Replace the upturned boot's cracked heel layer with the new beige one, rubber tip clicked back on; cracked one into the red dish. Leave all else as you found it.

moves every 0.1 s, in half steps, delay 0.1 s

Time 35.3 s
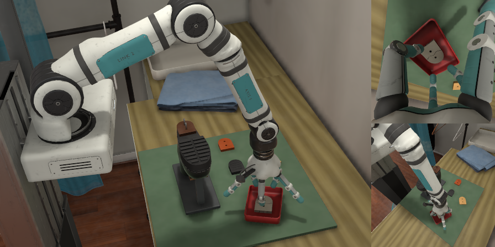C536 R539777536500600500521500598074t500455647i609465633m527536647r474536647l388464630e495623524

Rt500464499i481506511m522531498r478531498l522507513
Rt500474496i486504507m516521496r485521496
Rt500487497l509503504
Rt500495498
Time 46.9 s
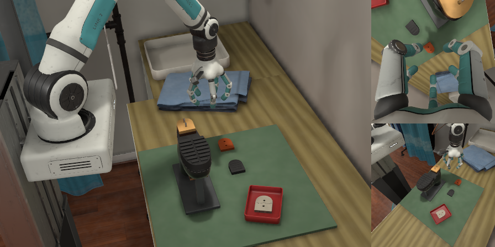C536 R505734607499600500479500598077t500453647i544486647m528538647r473537647l456486647e460596554

R537578542
R527588531
R520594521
R513598513
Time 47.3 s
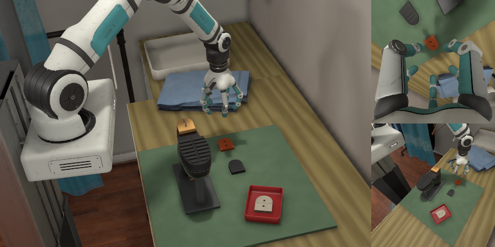C536 R512750615499600500479500598077t500453647i544486647m528538647r473537647l456486647e466610561

R504600505
R500598500
R497584497
R497568497
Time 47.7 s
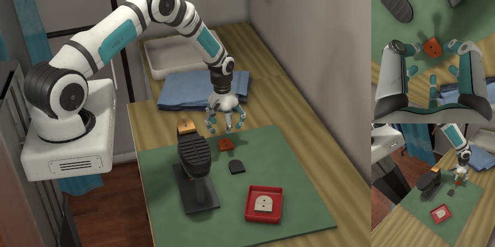C536 R514774616499600500479500598077t500453647i544486647m528538647r473537647l456486647e471632567

R497544497
R499524498
R499510498
hold
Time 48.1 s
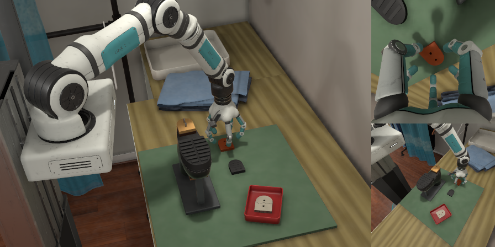C536 R514782616500600500479500598077t500453647i544486647m528538647r473537647l456486647e472639568

hold
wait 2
R497504499t500502500i498501500m499498500r501498500l502500500
R497514499500502500500t500506498i493502498m495494498r504494498l507502498
R497524499t500502500i499500500m499498500r501499500l501500500
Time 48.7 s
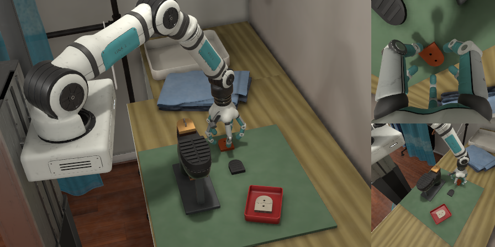C536 R513783616500600500479500598075t500454647i543486647m527537647r473537647l457486647e472640568

R499528498l500500501
R499522496l498499501
R499514498t500502500i499501500m499499500r501499500l501500500
R497506499t500506500i495502500m497496500r503496500l505502500
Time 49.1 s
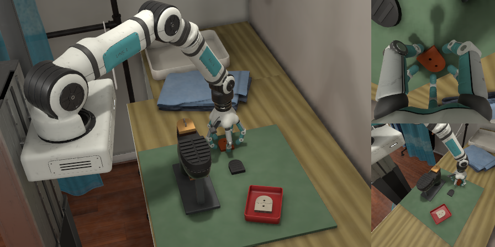C536 R513788616500600500480500598072t500456647i542486647m526535647r474536647l458486647e473644569

R497502497
Rt500505500i495501500m497496500r503496500l505502500
Rt500506500i495501500m497496500r503496500l505501500
R499498498i495501500m497496500r500499500l505501500
